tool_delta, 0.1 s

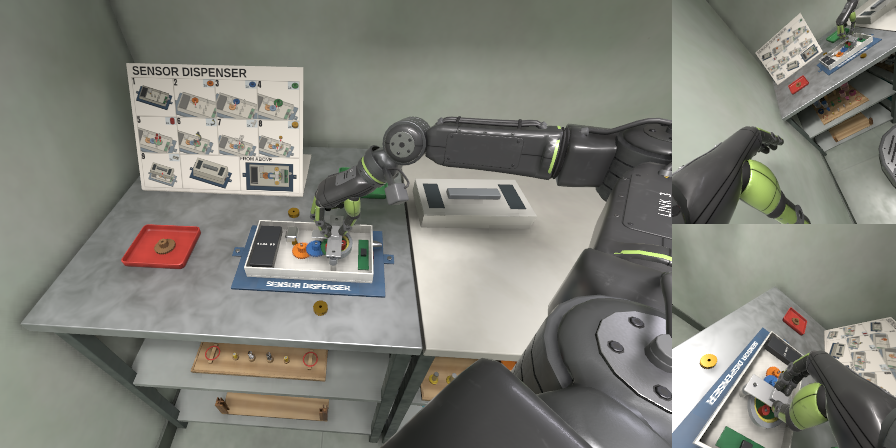R -1 458 441, -4 100 0, -100 -4 7, 12, tips 15 34 124, 23 60 126, 6 61 125, -10 42 56, -22 42 51. L -480 268 -124, 0 100 0, 7 0 -100, 96, tips 15 12 123, 21 -106 124, 4 -106 125, -13 -107 122, -28 -104 102. Base. Head -36 45. Camera 1344, 0 71 71, 100 0 0

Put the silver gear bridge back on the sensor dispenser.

R500500505500500500488t501512497i499494498m499495498r500500500l500500500 L500500500500500500500 B500500500 E501500
